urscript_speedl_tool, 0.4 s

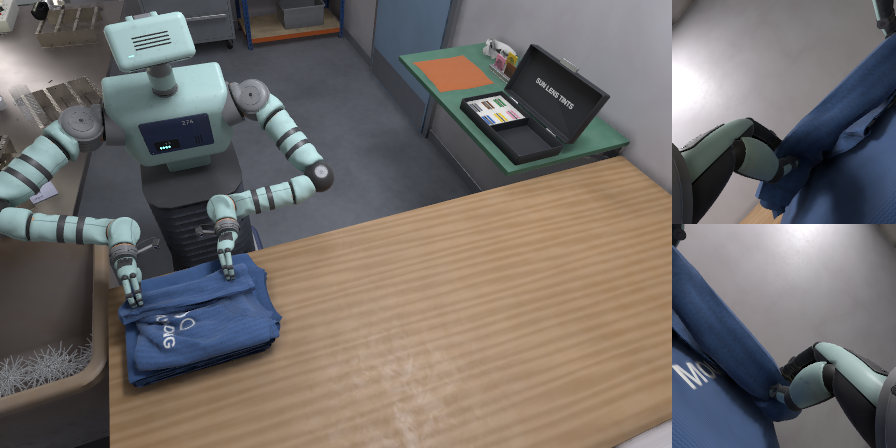R -450 891 516, 28 67 -69, 26 -74 -62, 3, tips 15 33 103, 18 49 106, 4 48 106. L -245 892 596, 20 67 -72, -17 75 64, 2, tips 18 -37 103, 15 -54 105, 5 -50 105. Base. Camera 985, 2 75 66, 100 -3 0

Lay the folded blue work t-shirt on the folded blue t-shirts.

speedl(in_tool([0.000, -0.005, 0.000, 0.08, 0.01, 0.01]), a=5) # right
rq_move(212) # right
set_thumb([-0.010, -0.123, 0.054]) # right
set_index([0.006, 0.109, 0.038]) # right
set_middle([-0.002, 0.087, 0.022]) # right
speedl(in_tool([-0.001, 0.005, 0.000, -0.08, 0.01, 0.00]), a=5) # left
rq_move(200) # left
set_thumb([-0.014, 0.123, 0.054]) # left
set_index([-0.001, -0.094, 0.030]) # left
set_middle([-0.001, -0.077, 0.017]) # left
set_base([0.000, 0.000, 0.000])
